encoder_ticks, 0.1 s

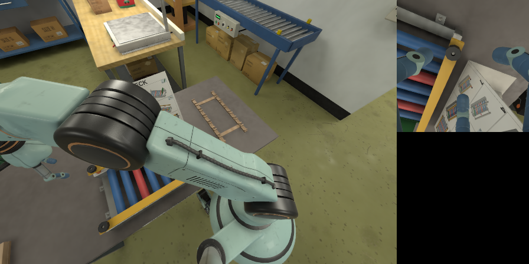R joints -53 42 55 -7 78 60, 383 500 199, 0 1 -100, 99 -11 0, 78, tips 0 -47 146, 41 23 147, -40 23 146. Torso joints 264. Base. Head -31 60. Camera 30 176 645, 43 -26 -87, -51 -86 0
1448,2525,2670,1973,2936,2733,78,0,-47,146,41,23,147,-40,23,146,264,0,0,2048,1697,2732

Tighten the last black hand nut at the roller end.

1444,2558,2572,1973,3001,2729,80,0,-48,146,41,24,147,-41,24,146,264,0,0,2048,1698,2732
